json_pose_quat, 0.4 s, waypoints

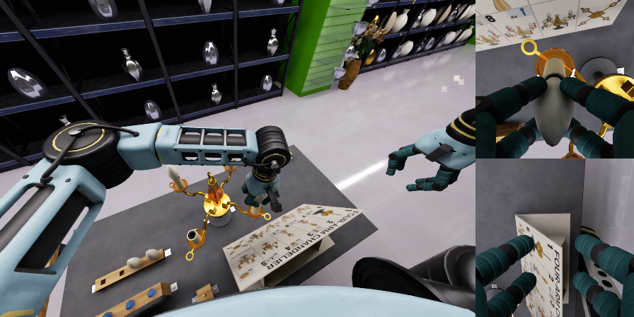R 275 -470 400, 0 0 -100, -96 -27 0, 33, tips 18 -25 131, 19 24 131, -19 24 131, -19 -24 131. L 337 -115 285, 2 1 -100, -9 100 1, 9, tips 19 11 129, 19 -14 130, -19 -12 130, -19 9 131. Base. Head -10 50. Camera 129 -16 736, 63 -11 -77, -17 -98 0
{"right": {"position": [0.275, -0.470, 0.400], "rotation": [0.000, 0.798, -0.602, 0.001], "gripper": 0.033, "thumb": [0.018, -0.025, 0.131], "index": [0.019, 0.024, 0.131], "middle": [-0.019, 0.024, 0.131], "ring": [-0.019, -0.024, 0.131]}, "left": {"position": [0.337, -0.115, 0.285], "rotation": [0.009, -0.046, 0.999, 0.005], "gripper": 0.009, "thumb": [0.019, 0.011, 0.129], "index": [0.019, -0.014, 0.130], "middle": [-0.019, -0.012, 0.130], "ring": [-0.019, 0.009, 0.131]}, "base": [0.000, 0.000, 0.000], "head": [-0.174, 0.874]}

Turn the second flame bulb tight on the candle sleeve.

{"right": {"rotation": [0.001, 0.798, -0.602, 0.001], "index": [0.019, 0.025, 0.131]}, "left": {"position": [0.336, -0.115, 0.285], "rotation": [0.009, -0.047, 0.999, 0.005], "gripper": 0.012, "thumb": [0.019, 0.014, 0.130], "index": [0.019, -0.016, 0.130], "middle": [-0.019, -0.014, 0.130], "ring": [-0.019, 0.011, 0.131]}}
